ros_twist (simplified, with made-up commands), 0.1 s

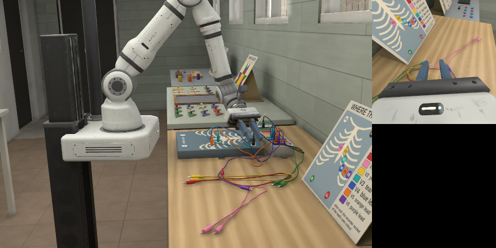R 528 -137 947, 38 -75 -54, -87 -48 6, 27. Base. Camera 410 -1461 1312, -8 97 -23, 100 7 -3

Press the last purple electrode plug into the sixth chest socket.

twist: {linear: {x: -0.194, y: -0.074, z: -0.116}, angular: {x: 0.25, y: 0.00, z: 0.45}}
gripper: {position: 0.027}
cmd_vel: {linear: {x: 0.000, y: 0.000}, angular: {z: 0.00}}
